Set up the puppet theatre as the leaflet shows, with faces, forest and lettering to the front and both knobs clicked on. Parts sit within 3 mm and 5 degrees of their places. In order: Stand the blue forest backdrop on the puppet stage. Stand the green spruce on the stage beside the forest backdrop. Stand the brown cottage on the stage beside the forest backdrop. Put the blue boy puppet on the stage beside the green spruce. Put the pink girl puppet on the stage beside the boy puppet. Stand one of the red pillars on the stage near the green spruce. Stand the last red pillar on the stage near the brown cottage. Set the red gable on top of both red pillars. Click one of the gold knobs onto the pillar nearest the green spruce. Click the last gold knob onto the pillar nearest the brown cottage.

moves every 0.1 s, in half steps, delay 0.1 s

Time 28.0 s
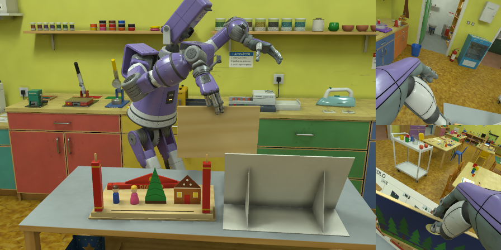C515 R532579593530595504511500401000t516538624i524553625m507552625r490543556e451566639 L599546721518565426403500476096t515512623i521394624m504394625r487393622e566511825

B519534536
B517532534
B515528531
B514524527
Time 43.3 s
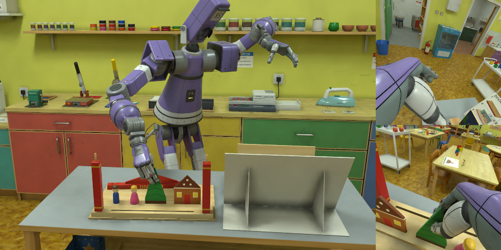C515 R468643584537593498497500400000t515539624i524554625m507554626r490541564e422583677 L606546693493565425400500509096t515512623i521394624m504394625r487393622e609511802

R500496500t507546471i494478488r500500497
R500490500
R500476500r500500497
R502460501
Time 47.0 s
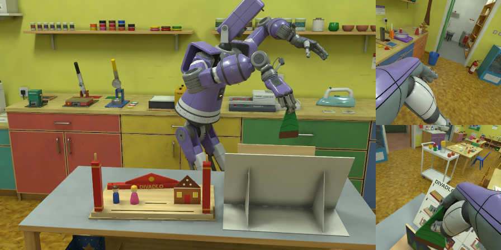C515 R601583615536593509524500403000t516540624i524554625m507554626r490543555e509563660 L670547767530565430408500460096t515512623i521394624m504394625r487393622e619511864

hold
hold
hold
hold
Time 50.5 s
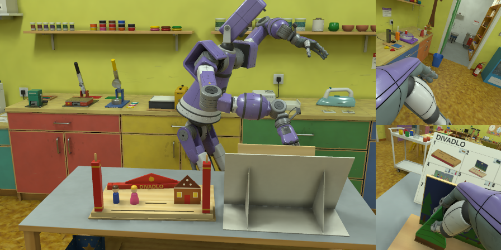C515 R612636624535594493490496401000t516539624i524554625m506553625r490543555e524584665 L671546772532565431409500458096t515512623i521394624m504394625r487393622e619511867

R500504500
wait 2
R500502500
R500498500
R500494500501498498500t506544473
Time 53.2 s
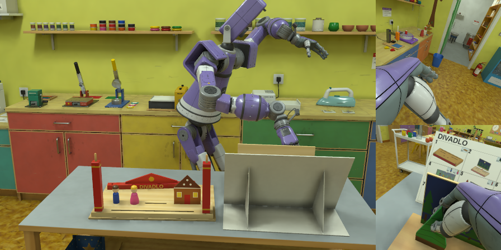C515 R612637624536593494492497400000t516539624i524554625m506553625r490543555e523584665 L671546772532565431409500458096t515512623i521394624m504394625r487393622e619511867

R499510502t505544473m497473479
R500512500
R500512500
R500510500
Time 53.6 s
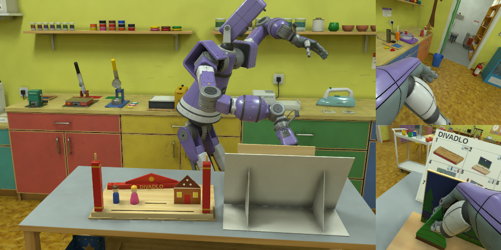C515 R612639624536593494492497400000t516539624i524554625m506553625r490543555e523585666 L671546772532565431409500458096t515512623i521394624m504394625r487393622e619511867

R500506500t503535482i496483492m498479486
Rt501513496i498494498m499492496
Rt500499500i499501500m500501500
Ri498502500
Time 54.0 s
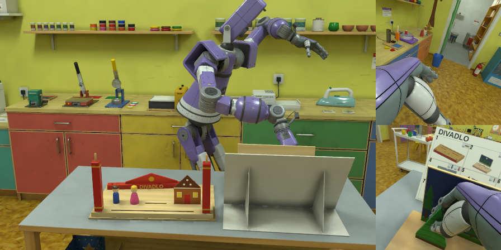C515 R612641624536593494492497400000t516539625i527553625m506553625r490543555e523585666 L671546772532565431409500458096t515512623i521394624m504394625r487393622e619511867

Rt500499499i499502499m500502499
Rt500499499i499502499m500502499
Rt500495499i499506500m500505500r500499502
Rt500494500i500506501m500506501r500499505
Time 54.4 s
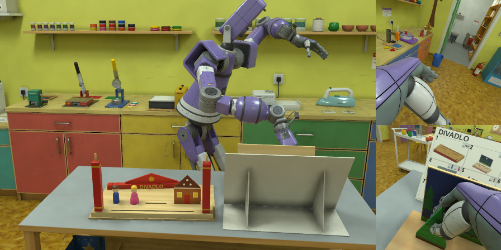C515 R612641624536593494492497400005t515536624i524557625m506556625r490543555e523585666 L671546772532565431409500458096t515512623i521394624m504394625r487393622e619511867

Rt500497500i500504501m500504501r500499505
Ri500500501m500501500r500499505
Rt500501500i500499500r500499505
R500494500r500499505
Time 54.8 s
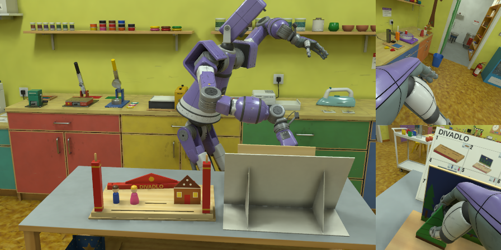C515 R612641624536593494492497400015t515532624i524562626m506561626r490542560e523585666 L671546772532565431409500458096t515512623i521394624m504394625r487393622e619511867

R500484500r500499504
R500468500t500501500
R500452500
R500434500
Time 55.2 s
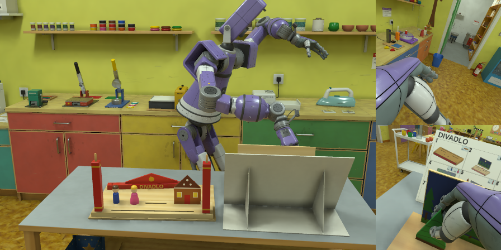C515 R612637624536593494492497400013t515532624i524561625m506561625r490541566e523584665 L671546772532565431409500458096t515512623i521394624m504394625r487393622e619511867

R499422502
R494418501498498499500
R486424502495498497500t500497500i500503500m500503500
R475438504489500492500t500494500i500506500m500506500
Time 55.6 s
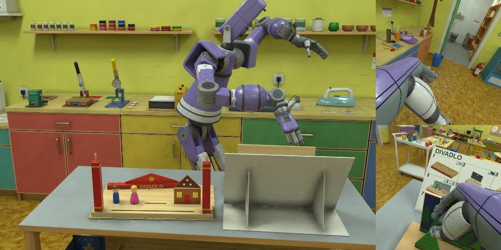C515 R612621624537593493492496400012t515533624i524561625m506561625r490541566e521578663 L671546772532565431409500458096t515512623i521394624m504394625r487393622e619511867

R465458507484500488500
R465478507485500490500
R472488505489500492500
R486496502493500495500
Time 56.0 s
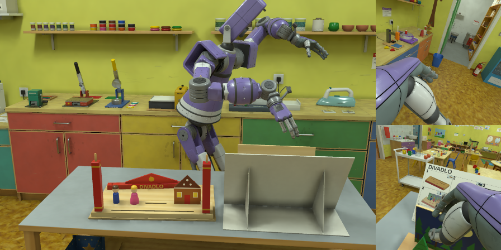C515 R606611625542589485492488401023t515528624i524566625m506566625r490541566e511573663 L671546772532565431409500458096t515512623i521394624m504394625r487393622e619511867

R497500500
hold
hold
B500500499
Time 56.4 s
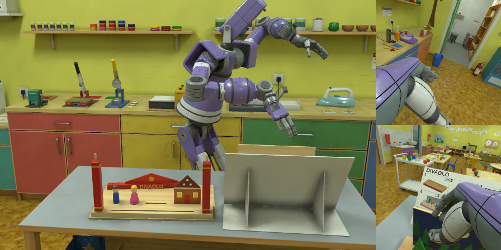C515 R604610625545587482491484402024t515527624i524567625m506566625r490541566e508573663 L671546772532565431409500458096t515512623i521394624m504394625r487393622e619511867

R500500500 B500496492
B499490478
B498484461
B498478448
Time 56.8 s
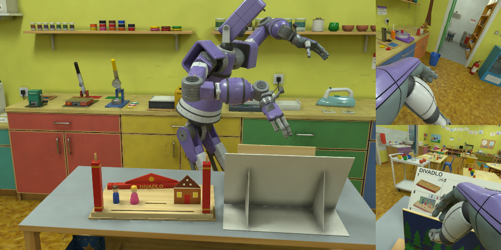C515 R595610621544587480487484402024t515527624i524567625m506566625r490541566e504573662 L669547764529565430408500462096t515512623i521394624m504394625r487393622e620511863

B497473438
B497471433
B497471431
B497472434
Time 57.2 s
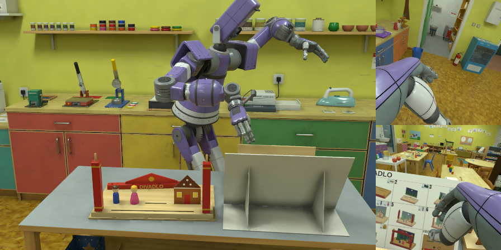C515 R555610603540587472469484406024t515527624i524567625m506566625r490541566e475573662 L655546730515565426402500480096t515512623i521394624m504394625r487393622e625511839

B497474440
B497479452
B498485464
B499491478
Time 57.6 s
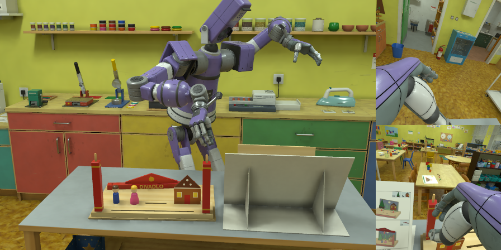C515 R516610595534587466453484413024t515527624i524567625m506566625r490541566e446573667 L636546703503566425400500497096t515512623i521394624m504394625r487393622e626511814

hold
hold
hold
hold
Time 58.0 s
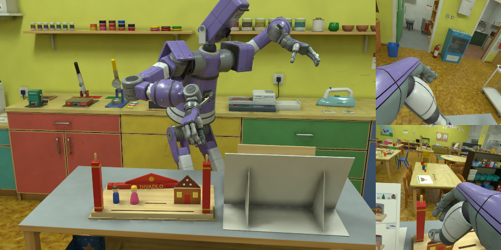C515 R511610595533587465451484414024t515527624i524567625m506566625r490541566e440573669 L634546700500565424400500499096t515512623i521394624m504394625r487393622e626511808

hold
R495508497503496502500
R491516491504490505500
R484524484507484507500
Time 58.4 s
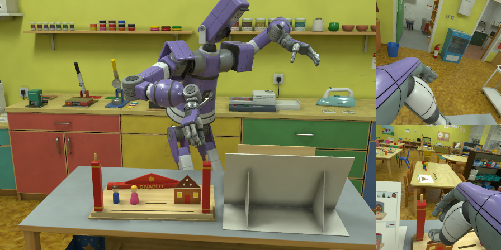C515 R511611594533588467453484413024t515527624i524567625m506566625r490541566e440573669 L634546700500565424400500500096t515512623i521394624m504394625r487393622e626511809

R479534478512480511500
R476540475512476514500
R476542475514474515500
R476542475514474515500
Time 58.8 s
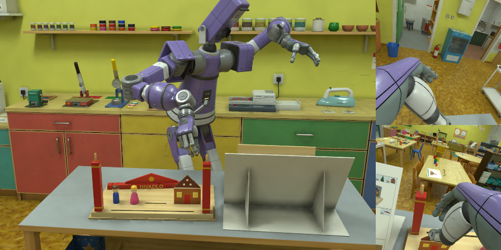C515 R506619590529593479470488405024t515527624i524567625m506566625r490541566e439572670 L634546700500565424400500500096t515512623i521394624m504394625r487393622e626511809

R477544474514474515500
R477540474512476514500
R479538478511476513500
R484528484507482510500
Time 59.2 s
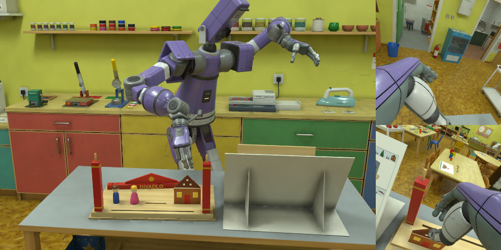C515 R501629585521598494489496401024t515527624i524567625m506566625r490541566e442573668 L634546700500565424400500500096t515512623i521394624m504394625r487393622e626511809

R491520489505488506500
R496510495
hold
hold
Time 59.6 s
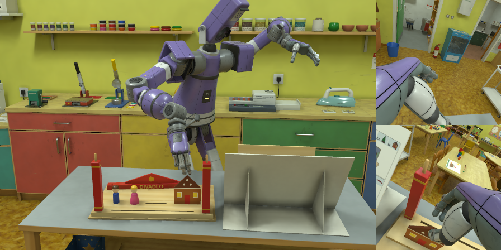C515 R499633583518598499497500400024t515527624i524567625m506566625r490541566e445574667 L634546700500565424400500500096t515512623i521394624m504394625r487393622e626511809

R499508502
R499520502500500503500
R500532500
R501542498
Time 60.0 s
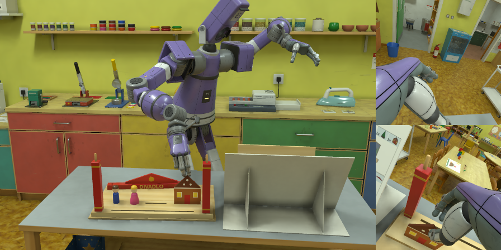C515 R498636583516599499497500400024t515527624i524567625m506566625r490541566e445575667 L634546700500565424400500500096t515512623i521394624m504394625r487393622e626511809

R500542500
R500538500
R500528500
R500516500
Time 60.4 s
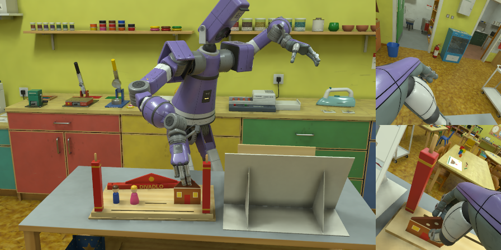C515 R499644583516599499497500400024t515527624i524567625m506566625r490541566e447578667 L634546700500565424400500500096t515512623i521394624m504394625r487393622e626511809

hold
R500502500
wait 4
R502500501
hold
hold
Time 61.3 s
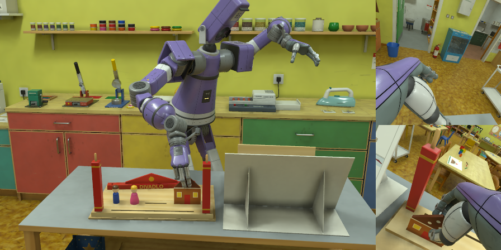C515 R499646583516599499497500400024t515527624i524567625m506566625r490541566e448579667 L634546700500565424400500500096t515512623i521394624m504394625r487393622e626511809

hold
Rt500504500i500495500m500495500
hold
Rt500504500i500495500m500495500
Rt500504500i500494500m500495500
Ri500495500m500495500
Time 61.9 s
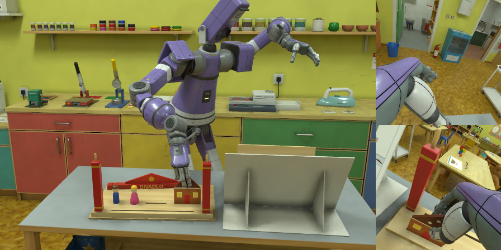C515 R499646583516599499497500400016t515531624i524562625m506562625r490541566e448579667 L634546700500565424400500500096t515512623i521394624m504394625r487393622e626511809

Rt500503500i500494500m500495500
Rt499504500i500494500m500495500
Ri500494500m500495500
Rt500504500i499495500m500495500
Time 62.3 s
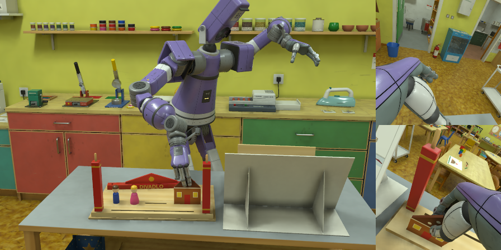C515 R499646583516599499497500400008t516534624i524556626m506557625r490541566e448579667 L634546700500565424400500500096t515512623i521394624m504394625r487393622e626511809

Rt501508498i498495498m500496498
Rt503527488i496487493m499489493r500500498
Rt506541475i495480488m498482487r500500497
R500496500t507544471i494477487m498480486
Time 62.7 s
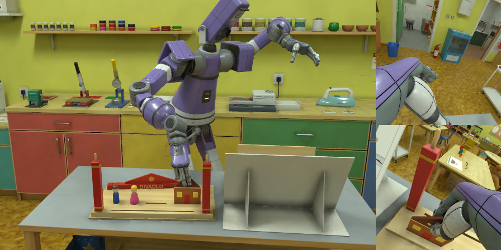C515 R499646583516599499497500400001t515536624i523553626m506553625r490541566e448579667 L634546700500565424400500500096t515512623i521394624m504394625r487393622e626511809

R500490500t507543472i494476487m498478486r500500497
R502478501t507542473r500500497
R502464504
R510452514r500501497
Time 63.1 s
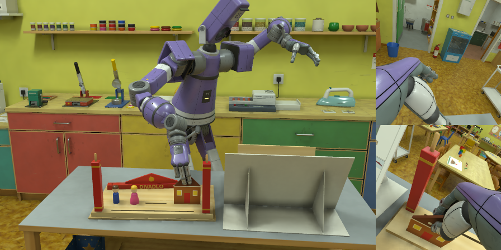C515 R499643583516599499497499400000t515539623i524553625m506553625r490541562e447578667 L634546700500565424400500500096t515512623i521394624m504394625r487393622e626511809

R522446528
R533448543501502498500
R546454560503504500500r500501497
R553458570502504501500
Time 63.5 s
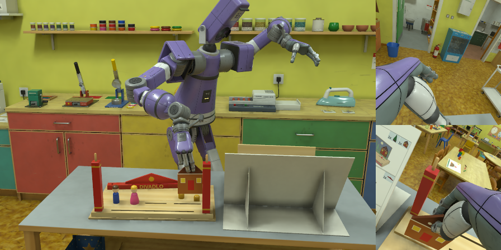C515 R503632589517599499496499400000t515539623i524553625m506553625r490542559e443574668 L634546700500565424400500500096t515512623i521394624m504394625r487393622e626511809

R558458573500504500500
R555458571
R555458574503504500500
R555458574502504501500
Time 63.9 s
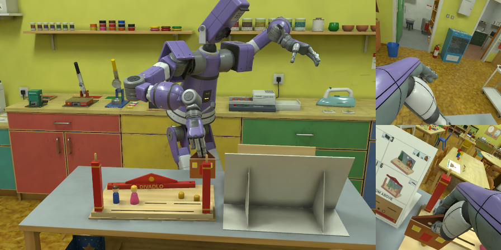C515 R515623605517599498493499400000t515539623i524553625m506553625r490542556e442572668 L634546700500565424400500500096t515512623i521394624m504394625r487393622e626511809

R556460572
R556462570502502501500
R554462568503504500500
R544468556
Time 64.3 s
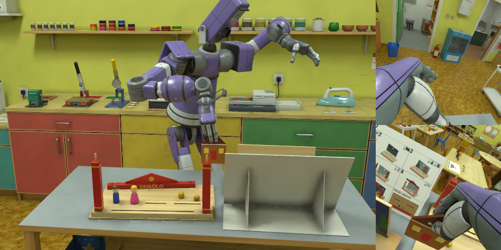C515 R527614621516599498490499400000t515539623i524553625m506553625r490542556e447573665 L634546700500565424400500499096t515512623i521394624m504394625r487393622e626511809

R531478542500502500500
R518488523e519496491
R509496509
hold
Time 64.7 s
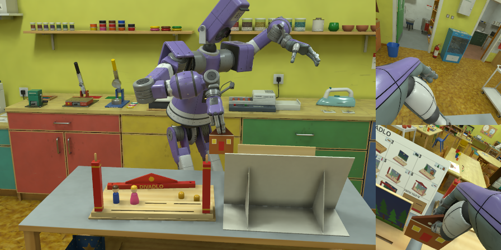C515 R534609630517599497488499401000t515539623i524553625m506553625r490542556e454574662 L634546700500565424400500499096t515512623i521394624m504394625r487393622e626511809

hold
hold
R516504499
R536508498
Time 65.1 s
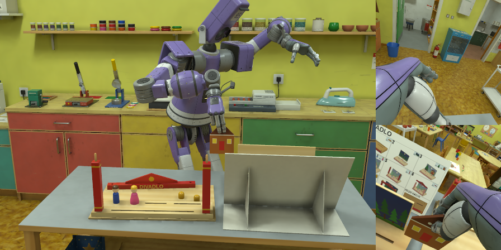C515 R534609631517599498488500401000t515539623i524553625m506553625r490542556e454574662 L634546700500565424400500500096t515512623i521394624m504394625r487393622e626511809

R558516497497502500500
R578522497496502502500
R591526496496502502500e593514480
R593528497494504501500e592492482
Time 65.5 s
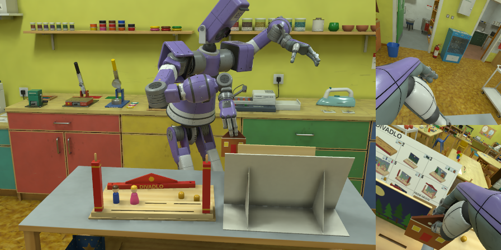C515 R549613630516599496487498401000t515539623i524553625m506553625r490542556e467578659 L634546700501565424400500499096t515512623i521394624m504394625r487393622e626511809

R578536497494502501500e577488489
R561546497e560504499
R536562498498500499500
R514568500498502499500
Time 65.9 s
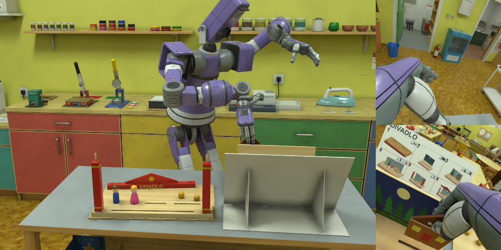C515 R565622629515599493486495401000t515539623i524553625m506553625r490542556e484577657 L634546700500565424400500499096t515512623i521394624m504394625r487393622e626511809

R503566500
R500554500
R500538500
R500522500
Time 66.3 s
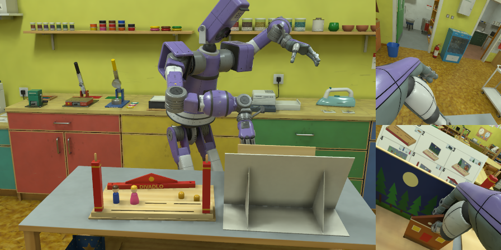C515 R566634629515599492485495401000t515539623i524553625m506553625r490542556e487583659 L634546700500565424400500500096t515512623i521394624m504394625r487393622e626511809

R500510500
hold
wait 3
R498502499
R498506499
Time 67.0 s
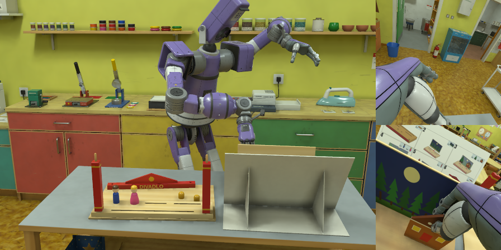C515 R566637629515599492485495401000t515539623i524553625m506553625r490542556e487585659 L634546700500565424400500500096t515512623i521394624m504394625r487393622e626511809

R500508500
R500508500
R500508500
R500506500
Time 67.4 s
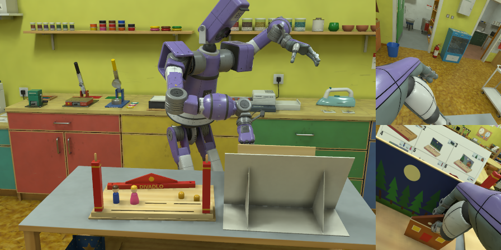C515 R566638629515599492485495401000t515539623i524553625m506553625r490542556e487585660 L634546700500565424400500500096t515512623i521394624m504394625r487393622e626511809

R500504500
hold
hold
hold
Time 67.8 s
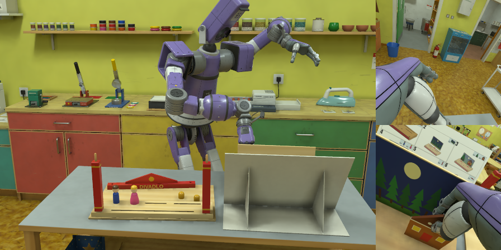C515 R566640629515599492485495401000t515539623i524553625m506553625r490542556e487586660 L634546700500565424400500500096t515512623i521394624m504394625r487393622e626511809

R500502500
R499504502
R500508503
R502510501
R502512501
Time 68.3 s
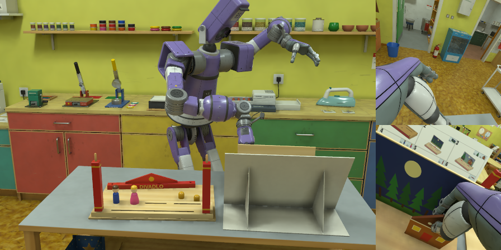C515 R565641629515599492485494401000t515539623i524553625m506553625r490542556e487586660 L634546700500565424400500500096t515512623i521394624m504394625r487393622e626511809

R499510502
R499508502
R499506502t505533483i495481491m499483490r500501500
R502504501t501512496i498493498m500494497r500501500
